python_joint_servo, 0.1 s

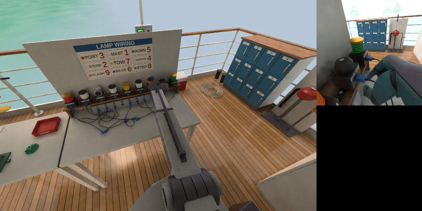R joints 13 87 178 -46 -53 119, 811 -289 180, 66 -13 -74, -19 -98 1, 0, tips 13 37 120, 16 70 123, 7 32 71, -8 29 64, -17 31 56. Torso joints 674. Base. Camera 27 134 836, 64 -31 -71, -44 -90 0
arm.servo_j([0.233, 1.516, 0.178, -0.811, -0.933, 2.079])
arm.gripper.move(0.000)
arm.move_thumb(0.013, 0.037, 0.120)
arm.move_index(0.016, 0.070, 0.123)
arm.move_middle(0.007, 0.032, 0.071)
arm.move_ring(-0.008, 0.029, 0.064)
arm.move_little(-0.017, 0.031, 0.056)
torso.move(0.674)
base.move(0.000, 0.000, 0.000)

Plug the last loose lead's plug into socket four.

arm.servo_j([0.196, 1.551, 0.157, -0.700, -1.012, 1.862])
arm.gripper.move(0.012)
arm.move_thumb(0.014, 0.025, 0.122)
arm.move_index(0.016, 0.075, 0.123)
arm.move_middle(0.007, 0.032, 0.080)
arm.move_ring(-0.009, 0.030, 0.073)
arm.move_little(-0.017, 0.031, 0.066)
